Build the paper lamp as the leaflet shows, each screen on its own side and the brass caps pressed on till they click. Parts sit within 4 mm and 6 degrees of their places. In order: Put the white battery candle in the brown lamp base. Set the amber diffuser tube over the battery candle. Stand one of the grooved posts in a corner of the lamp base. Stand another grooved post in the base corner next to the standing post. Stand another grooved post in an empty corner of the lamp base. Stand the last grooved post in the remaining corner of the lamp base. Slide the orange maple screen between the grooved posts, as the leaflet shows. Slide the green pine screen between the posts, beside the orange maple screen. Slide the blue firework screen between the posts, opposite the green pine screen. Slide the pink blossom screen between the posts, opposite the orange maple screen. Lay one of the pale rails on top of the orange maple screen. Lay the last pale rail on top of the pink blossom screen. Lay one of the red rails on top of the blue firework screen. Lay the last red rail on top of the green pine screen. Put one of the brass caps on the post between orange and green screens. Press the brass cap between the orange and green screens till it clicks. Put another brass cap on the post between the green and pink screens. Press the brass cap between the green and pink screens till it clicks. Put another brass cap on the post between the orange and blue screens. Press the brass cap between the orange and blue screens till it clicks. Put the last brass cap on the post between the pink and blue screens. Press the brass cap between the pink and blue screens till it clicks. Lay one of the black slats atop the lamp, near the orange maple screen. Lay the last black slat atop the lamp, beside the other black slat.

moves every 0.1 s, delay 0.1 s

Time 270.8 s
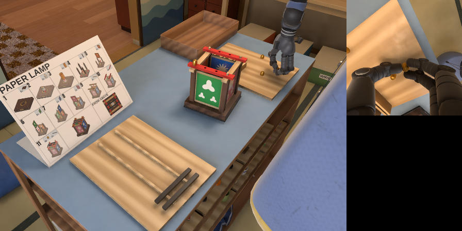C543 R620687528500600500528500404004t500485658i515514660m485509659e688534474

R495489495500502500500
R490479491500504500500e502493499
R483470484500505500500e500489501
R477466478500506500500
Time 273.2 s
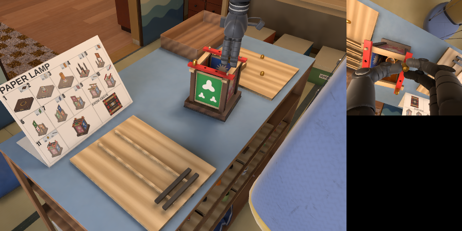C543 R550638466501600500470501405004t500485658i515513660m485509659e648511488

R499510497
R500503497
hold
hold
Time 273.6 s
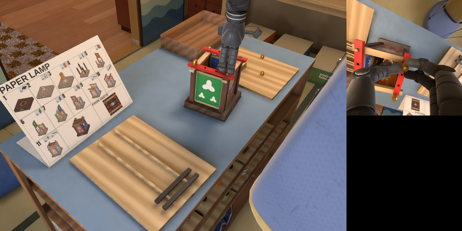C543 R550642465501600500469500405004t500485658i515513660m485509659e645515489

hold
hold
hold
R500504499
R500509498500500499500
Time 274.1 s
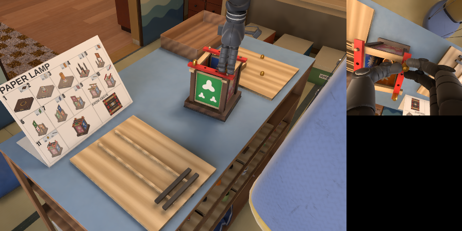C543 R549642465501600500470500405004t500485658i515513660m485509659e645515489

R500510498
R500507498
R500504498m500499500
hold
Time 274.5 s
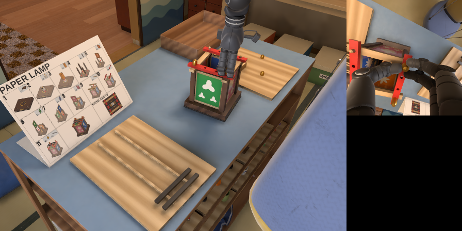C543 R550646465502600500470500405004t500485658i515513660m485509659e644518489

hold
hold
R500500499t500503499
R500501499t500502500i500496498m500499500
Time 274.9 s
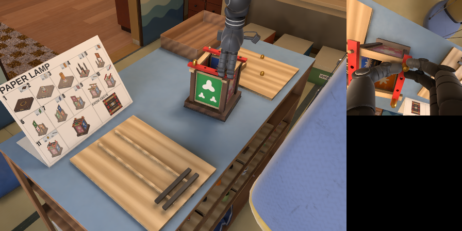C543 R550647465501600500470501405004t500485658i515513660m485510660e644518489

Rt500501500i500499499m500499500
Rt500499500i500501500m500501500
Rt500498499i500502500m500502500
Rt500497499i500503500m500504500
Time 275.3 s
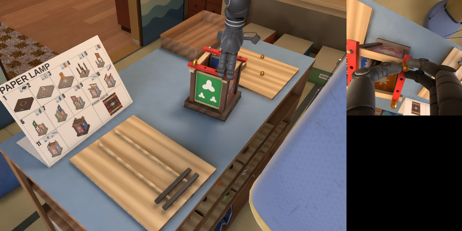C543 R550647465501600500470500405006t500483659i515514660m485510660e644518489

Rt500496500i500504500m500505500
Rt500494500i500507500m500511500
Rt500497500i500505500m500509500
Rt500498500i500503500m500506500
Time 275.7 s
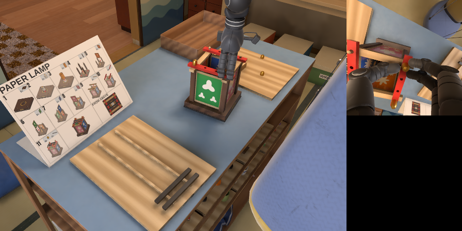C543 R550648465501600500470500405018t500478658i515520660m485518660e644518489

hold
R499497498
R499491497
R499484495
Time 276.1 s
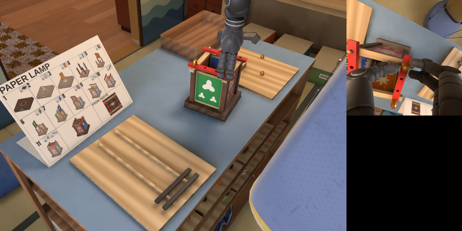C543 R550647465501600500470501405021t500477658i515521660m485521660e644518489

R498483491
R497488487
R497496488
R497503491e496500501
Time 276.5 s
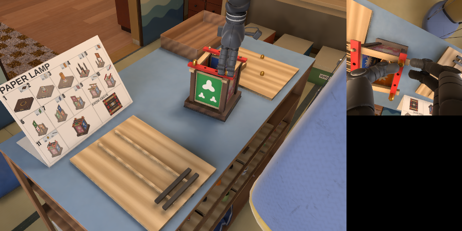C543 R549642462501600500470501405021t500477658i515521660m485521660e643516489

R498508495499500499500
R499508498
R501505498t500500501
R501504498
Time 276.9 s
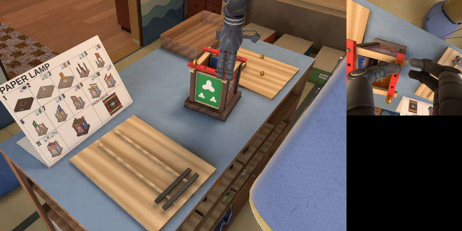C543 R548644461502600500470501405019t500479656i515521660m485521660e641516489

Rt500498504
Rt500496505
hold
Rt500495506
R501501498t500495506
R501490499t500494507
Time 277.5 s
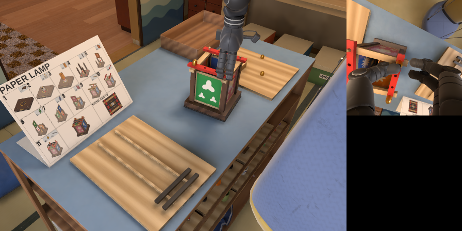C543 R548644461502600500470501405019t500480656i515521660m485521660e640516490

R503479502499499500500t500493506i500501500m500501500
R510474515500497500500t500497501
R518476528500494501500t500501497
R525487538500493500500t500503496e538492492
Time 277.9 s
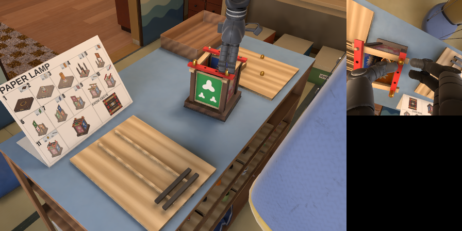C543 R550637464502600500472501404026t500473663i515522660m485522660e645513489

R528497544500494500500e536497492
R527504545500494500500e532502492
R526507546500494500500e527504493
R527511545501494500500e524507493
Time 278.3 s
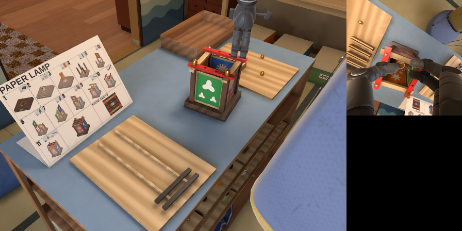C543 R561635482501600499481499402024t500476659i515522660m485522660e660510485

R527511544501495500500e523506493
R527514543501495500500e519509494
R527513544501495500500e516508495
R526514543501494500500e511507497
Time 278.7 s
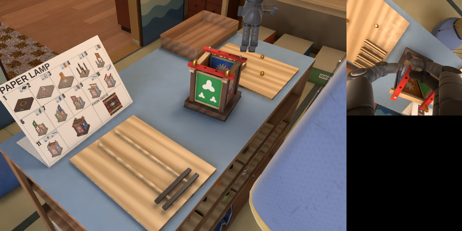C543 R573641501501600499489499401023t500476659i515522660m485522660e669513482

R526517543501494500500e508508498
R526518543501495500500e505508499
R526520542502495500500e501509500
R526519542502495500500
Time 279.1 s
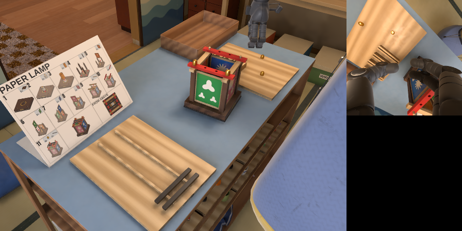C543 R584648520501600498497498400023t500476659i515522660m485522660e673516482

R525520541501495500500
R525522540501495500500
R524523541501495501500
R525524540502495500500
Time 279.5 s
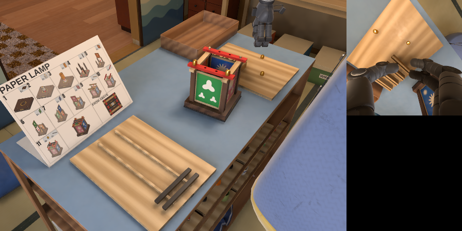C543 R595658539501600498505498400023t500476659i515522660m485522660e671520482

R525525539502495500500e482514507
R524528538501495500500
R521529537501494500500e476527505
R519531532502495500500e478535505
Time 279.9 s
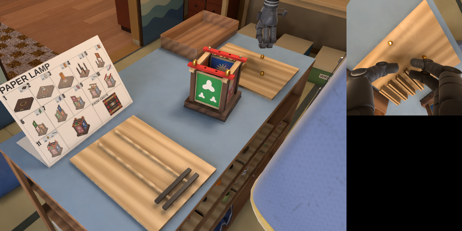C543 R606669556501600498513498401023t500476659i515522660m485522660e665525484

R517533525502495500500e477534504
R512528516e478526503
R504521508501498500500
R501511501501499500500
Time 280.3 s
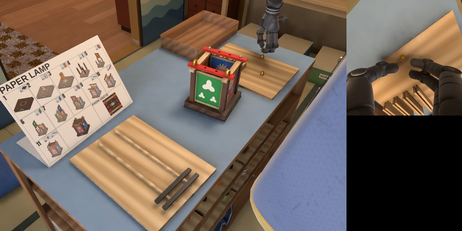C543 R614683568500600498520498402023t500476659i515522660m485522660e657536486

hold
hold
hold
hold
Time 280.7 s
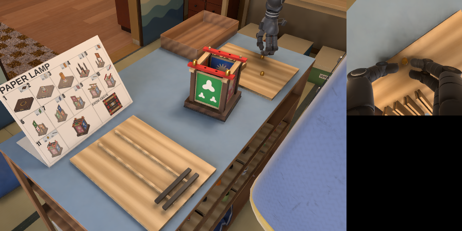C543 R614686569500600499521499402023t500476659i515522660m485522660e655538486

R500506499501500500500
R500513499
R500515499
R500512499501500501500
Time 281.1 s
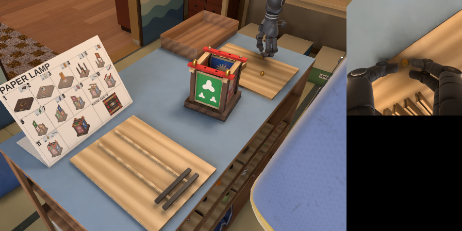C543 R614689569501600499521499402023t500476659i515522660m485522660e654541486

R500511498
R501510498
R499505499
hold
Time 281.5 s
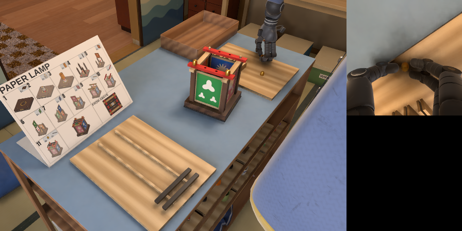C543 R614695570500600500521500402023t500476658i515522659m485522660e653544486

Rt500504500i500496500m500495500
hold
hold
Rt500503501i500496501m500496501
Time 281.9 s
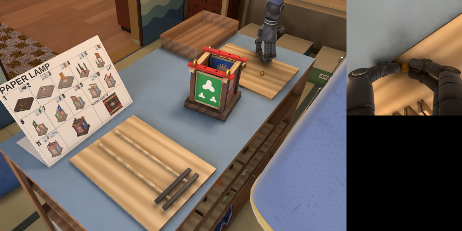C543 R614695570500600500521500402018t500479658i515520659m485519659e652545486

Ri500496501m500496501
Rt500503501i500496501m500496501
Rt500504500i500496500m500495500
Rt500504500i500495500m500495500
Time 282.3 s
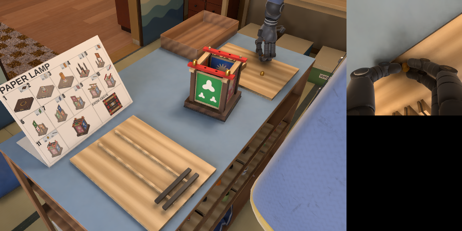C543 R614695570500600500521500402011t500482659i515515660m485515660e653545486

Rt500499500m500495500
Rt500500499i500499500m500500499
Rt500502498i500499499m500500499
Rt500505498i500499499m500499499
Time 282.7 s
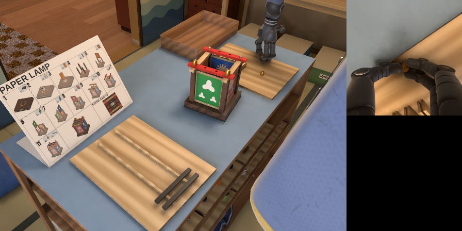C543 R614695570500600500521500402007t500482658i515513660m485511660e653545486

Ri500498499
R500498497
Ri500497499m500497499
R500498498i500496499
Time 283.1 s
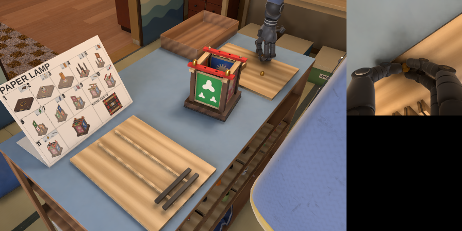C543 R614695570500600500521500402005t500484658i515513659m485511659e653545486

R499496498
R499492498
R500488498
R500484499
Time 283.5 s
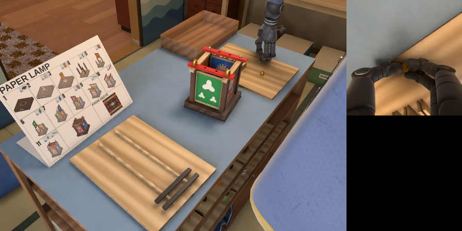C543 R614694569500600500521500402005t500484658i515513659m485511659e653544486

R500482499
R500483498
R501487498
hold
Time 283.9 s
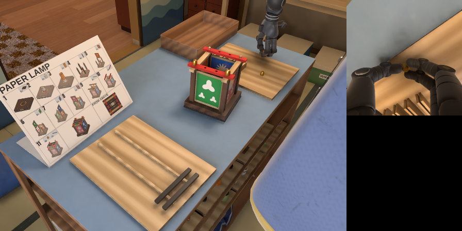C543 R614688569500600500521501402005t500484658i515513659m485511659e656540486

hold
hold
R497488496500501500500
R493476493500503500500
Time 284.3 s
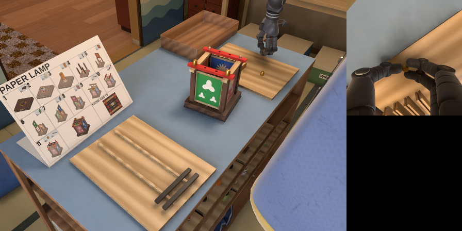C543 R614687570500600500521500402005t500484658i515513659m485511659e657539486

R486467487500505500500
R478464481500506499500
R470464475499507499500e500483500
R466466472499507500500e499484501
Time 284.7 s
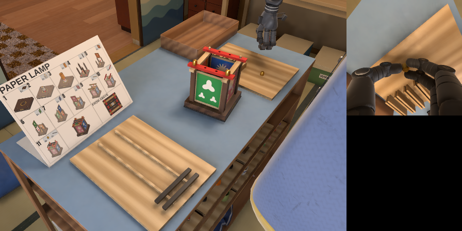C543 R609675565500600501515501401005t500484658i515513659m485511659e662532485

R464470471499508500500
R463472469499508500500
R461474469499508500500
R461476468499507500500
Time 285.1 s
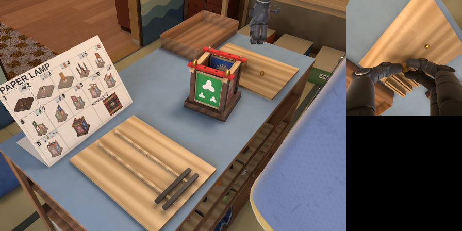C543 R594663553500600501503501400005t500484658i515513659m485511659e664526485

R460477467499507500500e486493505
R460478467499508499500
R459478467499508500500
R459480467499508500500
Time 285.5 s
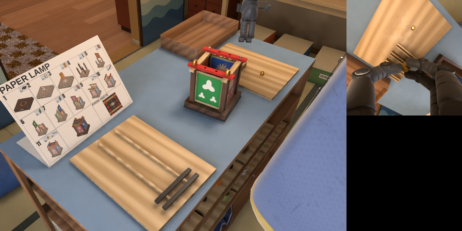C543 R577653540500600501492501400005t500484658i515513659m485511659e660522486

R460481467499508500500
R460482466499508500500e477496505
R459484466499508500500e475496506
R458485466499508500500
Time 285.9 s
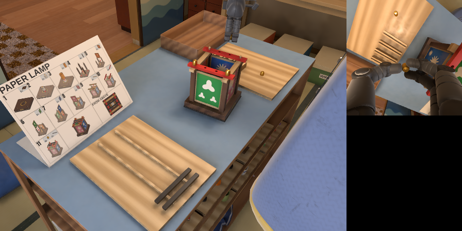C543 R560646527500600500480500402005t500484658i515513659m485511659e653520487

R461488467499508500500
R465492470499509500500e470488504
R473496477499508500500e472486503
R481499485500506500500
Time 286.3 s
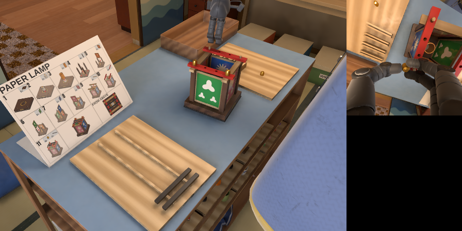C543 R543642513500600500468500405005t500484658i515513659m485511659e642518489

R492502491
R498500496
hold
Ri500496498m500498500
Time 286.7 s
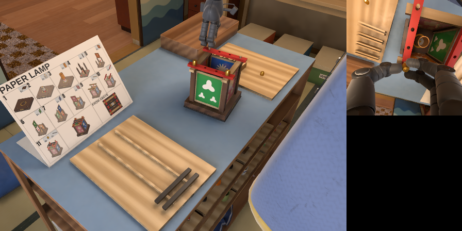C543 R539642510501600500463500407005t500484658i515513659m485511659e637516490

R499498498
hold
hold
hold
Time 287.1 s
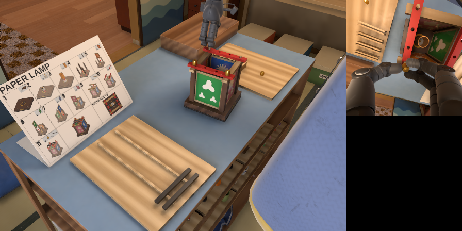C543 R538642510500600500463500407005t500484658i515513659m485511660e637516490

R499503499499500500500t500502500i500497498m500499499
R499507499
R499508499499500499500
R499505500
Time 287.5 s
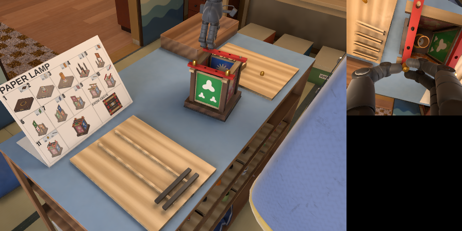C543 R538644510501600498463499407005t500484659i515512659m485511660e636517490

R499504499
R500503498
hold
hold
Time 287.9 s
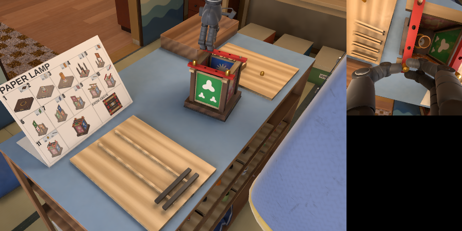C543 R538647510501600498463499407005t500484659i515512659m485511660e635519490

R500499498
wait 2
R500498499
hold
R500499499
R500500498t500502499i500498499m500499500
